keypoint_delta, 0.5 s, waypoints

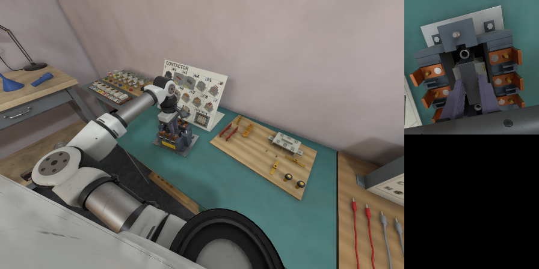R -138 468 471, 1 100 0, -43 0 -90, 22. Base. Head 20 47. Camera 552, 0 73 68, 100 0 0

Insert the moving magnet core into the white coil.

R500504500496499492504499508 B500500500
